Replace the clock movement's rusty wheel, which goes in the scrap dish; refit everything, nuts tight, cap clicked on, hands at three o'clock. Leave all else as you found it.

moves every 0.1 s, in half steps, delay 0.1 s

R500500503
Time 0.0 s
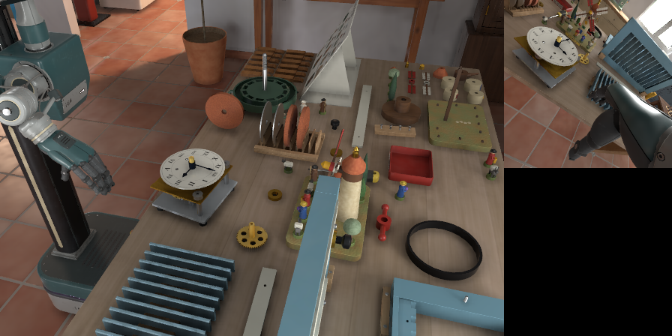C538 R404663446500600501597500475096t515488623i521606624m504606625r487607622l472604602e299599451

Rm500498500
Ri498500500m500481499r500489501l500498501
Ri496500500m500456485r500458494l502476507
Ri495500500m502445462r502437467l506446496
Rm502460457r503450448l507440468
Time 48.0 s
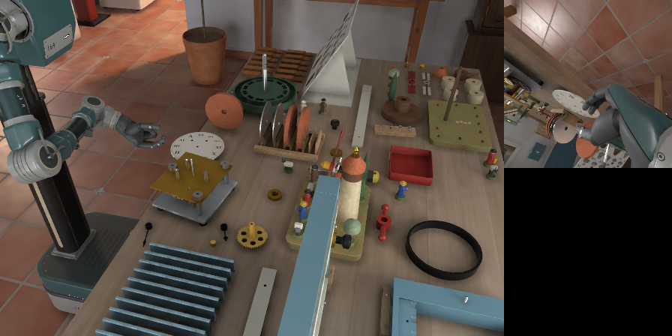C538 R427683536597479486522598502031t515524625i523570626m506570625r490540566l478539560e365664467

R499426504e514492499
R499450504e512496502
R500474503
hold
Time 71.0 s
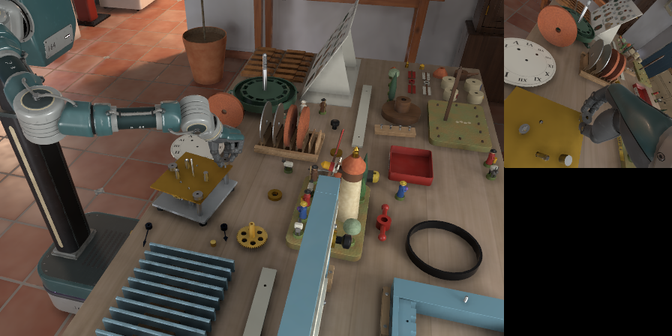C538 R482676484500600500559500580018t515532624i524563625m506565625r490543555l478541551e390618448

R503464500500504500500
R515468491500522500500
R528488479500542500500e503484497
R541514469500560500500e510490503
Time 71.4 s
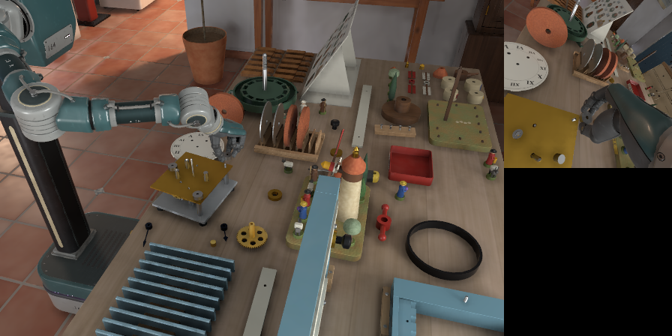C538 R486671482500600500571500570018t515532624i524563625m506565625r490543555l478541551e390615447

R550532464498572499500
R552542462498576499500
R552540462498576499500
R552540462498576499500t500510497m501495497
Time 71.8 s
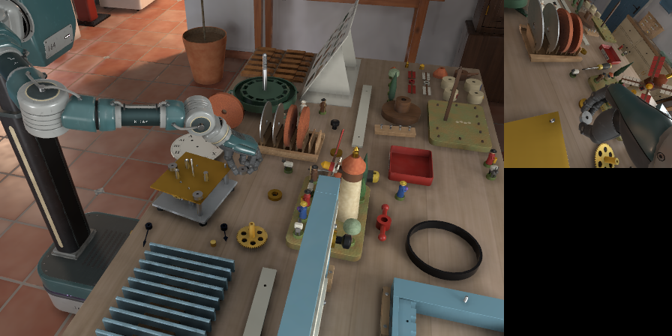C538 R499681472499600500599501515018t515532624i524563625m506565625r490543555l478541551e394615450

R552542465498576499500
R542546470498564499500
R532550477498548499500
R516552487498528499500
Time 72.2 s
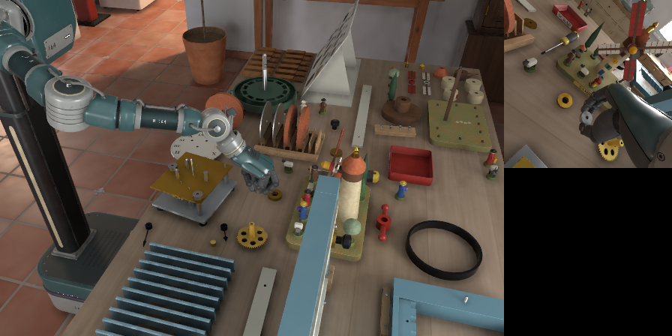C538 R507690466499600501597501476018t514531624i524563625m507566624r490543555l478541551e403619461

R504550498e519522536
R499540502497502500500
R496528502t501508498i499495499m500496499
R496516505t500503500i500498500m500499500
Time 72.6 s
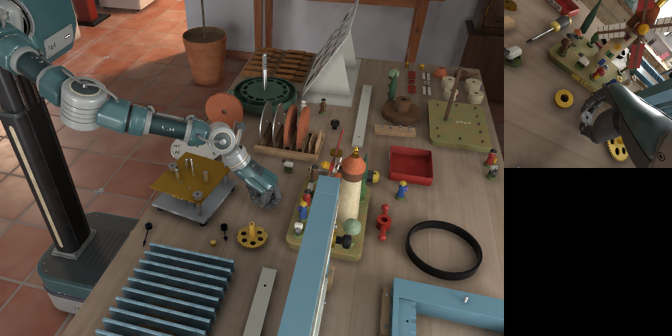C538 R508699465499600500596501471018t514531624i524563625m507566624r490543555l478541551e406623467

R497504503t500499500i500501500m500501500
Rt500499500i500502500m500501500
Rt500498500i500502500m500502500
Rt500498500i500503500m500502500
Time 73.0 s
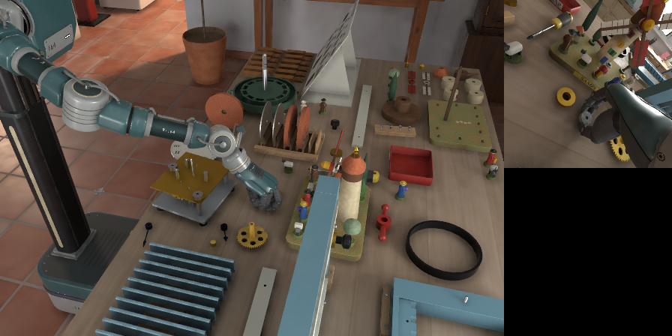C538 R508700465499600500596501471022t514529624i525565626m507567625r490543555l478541551e406623467

Rt500497500i500504500m500504500
Rt501496500m500503500r500498504l500500502
Rt501496500i499503500m500501500l500499503
Rr500498507l501498506
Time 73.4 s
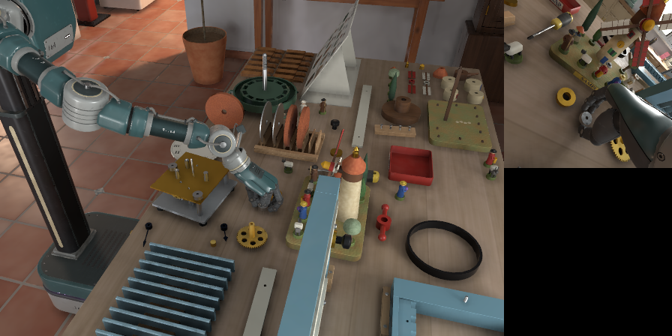C538 R508700465499600500596501471030t514525624i524569626m507571625r490542558l478541553e406623467

Rm499499501r500500504
Rr500500504l500500503
Rl500500502
Rr500500502l500500502
Rr500500502
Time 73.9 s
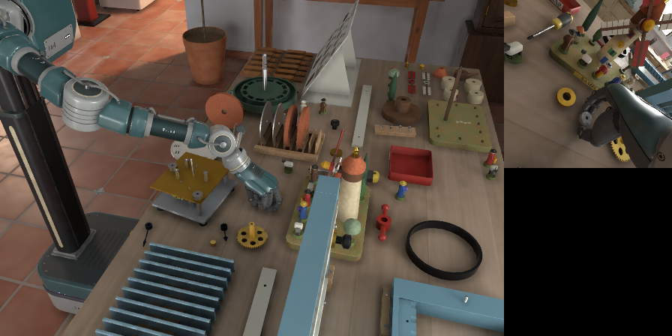C538 R508700465499600500596501471031t514524624i524570626m506570626r490541565l478539559e406623467

hold
Rr500499501
R496498502
hold
R495498503
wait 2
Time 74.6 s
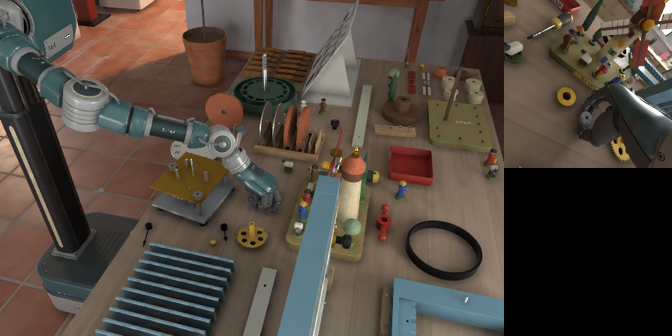C538 R508700465499600500596501471031t514524624i524570626m506570626r490540566l478539559e406623467

hold
R499480502
R496464502
R490448500
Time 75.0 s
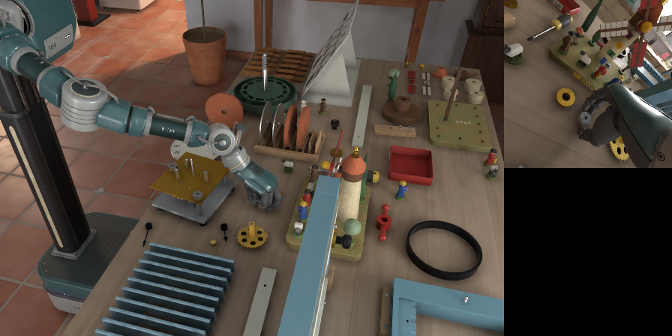C538 R508696465499600500596501471031t514524624i524570626m506570626r490540566l478539559e405621465

R481440498
R458436491
R435438485
R417438478501498498500e428462420
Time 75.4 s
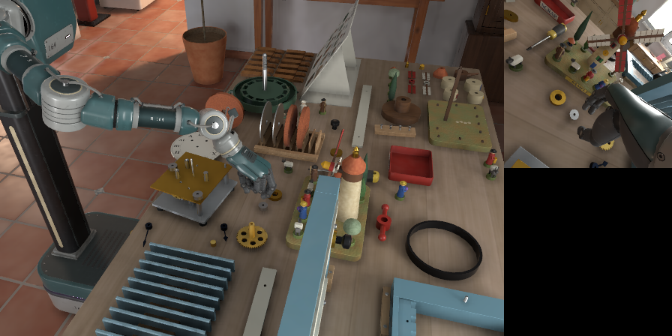C538 R499683463500600499596500471031t514524624i524570626m506570626r490540566l478539559e396614452

R408438476e421460425
R404440476502498501500
R402440477
R410442478502498501500
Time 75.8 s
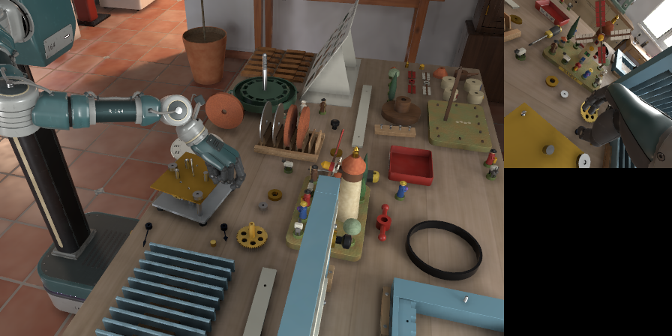C538 R479670457501600500596499472031t514524624i524570626m506570626r490540566l478539559e377606437

R418452480
R443488487
R471524494
R490536500
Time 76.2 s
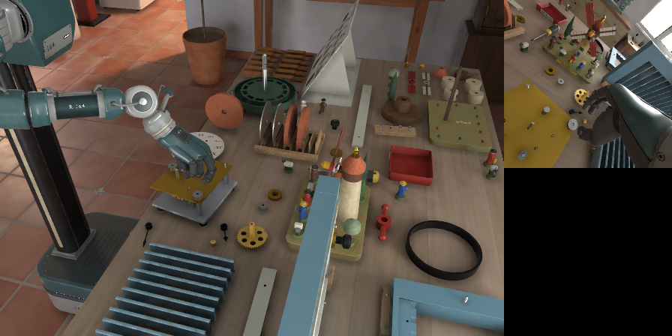C538 R467667453501600500596500473031t514524624i524570626m506570626r490540566l478539559e365605432

R497528500
R497514503
hold
hold
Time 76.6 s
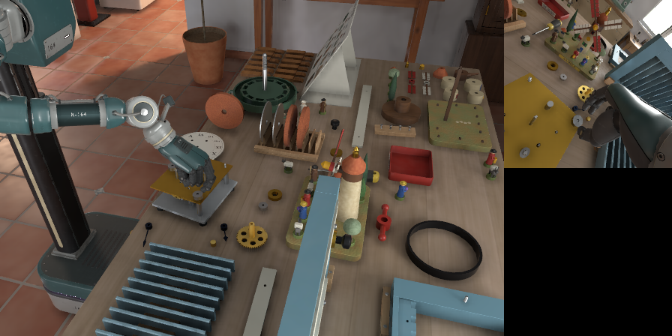C538 R467671453500600500596500473031t514524624i524570626m506570626r490540566l478539559e365606432

R499516502498498499500
R499534502497498500500t501503500i500497500m500497500e507508504
R497542503t501505500i500495500m500494500e507508504
R500534503t500505500i500495500
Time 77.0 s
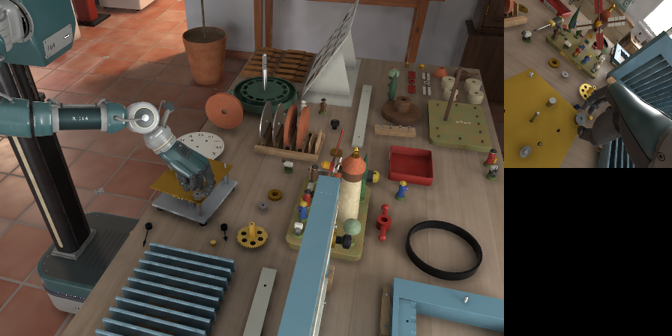C538 R467677453500600499597500474026t515526624i524567626m506567626r490540566l478539559e366607433

R497522503t500505500i500494500m500494500
Rt500504500i500494500m500494500
Rt500500499i500498500m500499500
Rt501512496i499493497m500494496r500500499l501500499
Rt503525491i498487495m500489494r500500497l501500498
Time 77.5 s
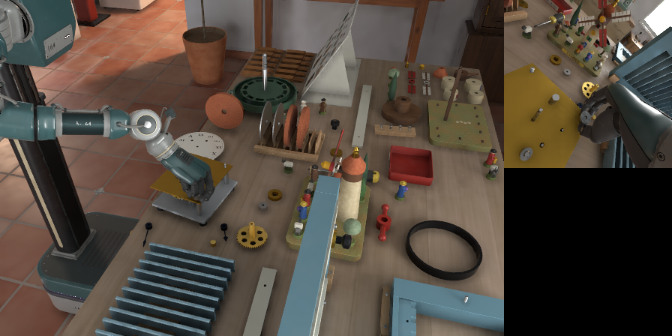C538 R467679453500600499596500474020t515529624i524564626m506563626r490540566l478539559e367608433

Rt504532486i497483493m499484492l501500497
R497498503t504531487m499485493r500500497
Ri497482494r500500497l500500498
R497498503500496500500r500500497l500500498
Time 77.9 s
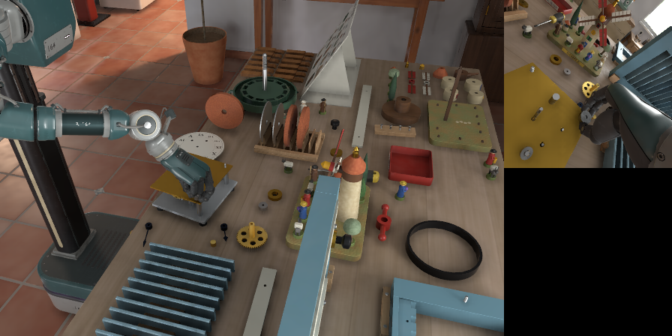C538 R467680453500600499596500474016t515532624i524564625m506562625r490540562l479540556e367608433

R497498503500474500500r500500497l500501498e497488497
R497500503500450500500
R497500503500438500500i497481493r500501497l500501498
R497500503500436500500
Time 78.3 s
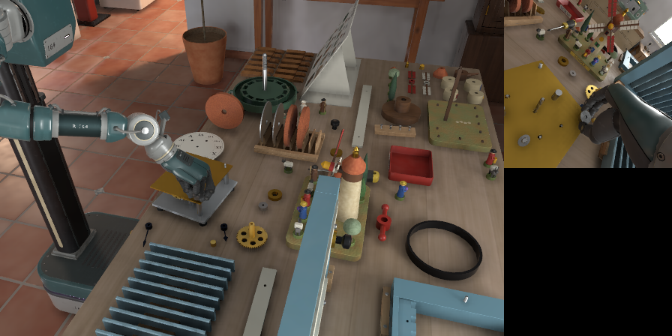C538 R467680453500600499600500498016t516532624i523564626m506561625r490540559l479540554e365606432

R497500503500438500500
R496498502500438500500t502530487r500501499l500501498
R496498502499436502500e514538511
R497498503500426500500e529556521
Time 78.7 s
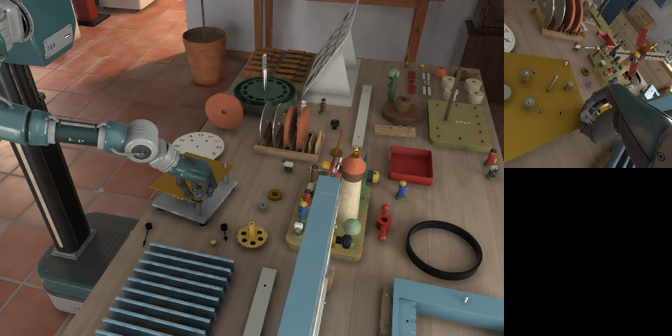C538 R467680453500600499587500548016t516532624i523564626m506561625r490541557l478542551e367610433

R496500502502418501500r499501499
R496498502502436501500
R496498505500470500500
hold
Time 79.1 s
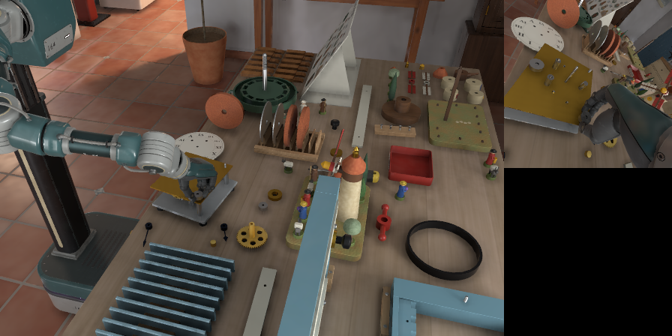C538 R467680453500600500560499580016t515532624i523564626m506561625r490542556l478542551e375616438

hold
R497498503500500500500
hold
hold
